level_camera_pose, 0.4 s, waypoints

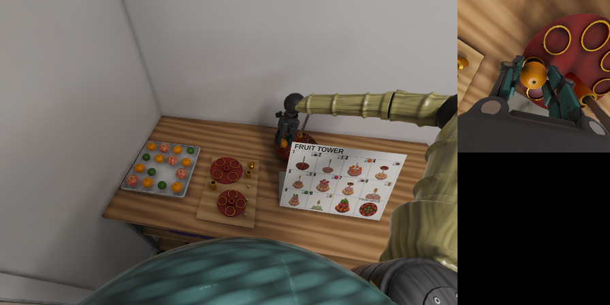R 278 720 685, 0 100 -1, 97 0 23, 45. Base. Head -13 50. Camera 821, 0 76 65, 100 0 0
R570680421500600499597500523045 B500500500 E500500

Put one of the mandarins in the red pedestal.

R569683422500600499597500523041 E504499
